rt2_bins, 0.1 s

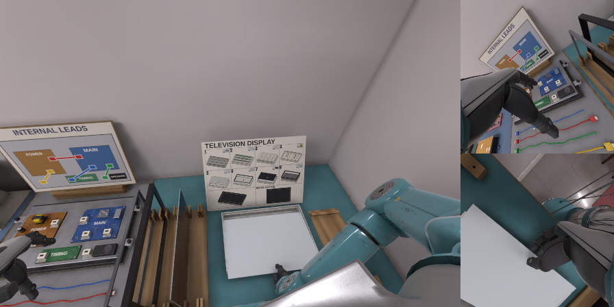R 196 -229 52, 76 -20 -62, -60 15 -79, 15, tips 15 32 125, 24 62 126, 6 62 126. L 375 347 246, 0 0 -100, -100 0 0, 96, tips 15 12 123, 21 -106 124, 4 -106 125. Base. Head -20 45. Camera 96 -28 751, 67 -25 -70, -35 -94 0

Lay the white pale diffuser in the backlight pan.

0 132 127 128 130 136 128 215 128 128 128 128 128 128 128 128 128 128 128 128 128 128 128 0 128 128 128 128 128 128 128 128 128 128 128 128 128 128
